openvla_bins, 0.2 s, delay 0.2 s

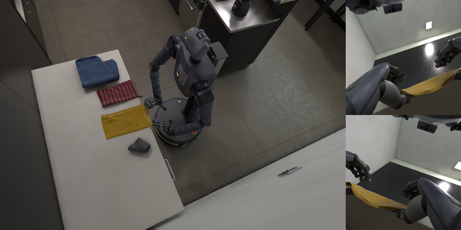R -210 -53 1638, -63 57 -53, 29 -46 -84, 33, tips 16 25 124, 21 72 125, 4 75 125, -12 73 122, -27 75 109. L -156 62 1593, -96 -15 -24, -28 47 84, 33, tips 15 -25 123, 21 -71 125, 4 -76 125, -12 -72 122, -28 -75 109. Base. Camera 2252, 11 -41 -90

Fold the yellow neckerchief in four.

128 127 127 129 129 128 94 128 116 131 128 133 130 128 129 129 128 130 128 128 130 128 128 127 128 128 129 127 95 127 136 130 128 124 129 128 128 128 128 125 128 128 125 128 128 128 128
